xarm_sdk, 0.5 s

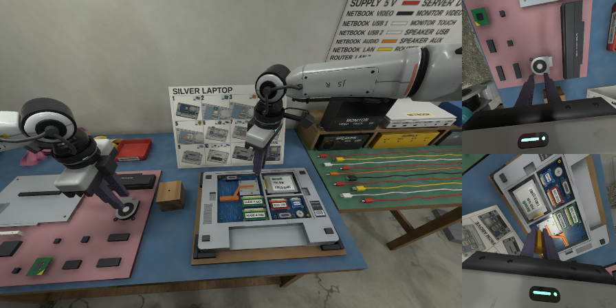R 494 -88 934, 0 0 -100, -84 55 0, 17. L 394 307 913, 0 0 -100, 100 5 0, 26. Base. Head 0 45. Camera 151 0 1333, 71 0 -71, 0 -100 0
right.set_servo_cartesian([493.5, -88.0, 933.8, 179.9, -0.2, -123.1])
right.set_gripper_position(113)
left.set_servo_cartesian([394.5, 306.7, 913.4, 179.8, -0.1, 93.1])
left.set_gripper_position(173)
base.move(0.0, 0.0, 0.0)
head.move(-0.1, 45.0)

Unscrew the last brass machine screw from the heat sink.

right.set_servo_cartesian([493.8, -86.9, 933.5, 179.9, -0.1, -189.2])
right.set_gripper_position(0)
left.set_servo_cartesian([394.6, 306.5, 913.1, 179.8, -0.1, 93.1])
left.set_gripper_position(170)
